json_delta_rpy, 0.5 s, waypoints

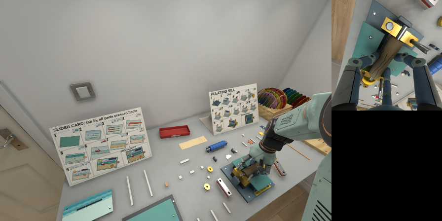R 341 -245 84, 0 0 -100, 95 30 0, 38, tips 0 -29 150, 22 14 146, -23 14 147. Base. Camera 61 201 668, 80 -8 -60, -10 -100 0

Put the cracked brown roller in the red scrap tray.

{"arm": {"position": {"x": 0.8, "y": 0.0, "z": 19.6}, "grip": 0.17, "thumb": {"thumb_x": 0.0, "thumb_y": 7.0, "thumb_z": -1.8}, "index": {"index_x": -3.0, "index_y": -7.2, "index_z": -2.1}, "middle": {"middle_x": 3.4, "middle_y": -5.9, "middle_z": -1.8}}, "base": {"forward": 0.0, "left": 0.1, "turn_left": 0.0}}
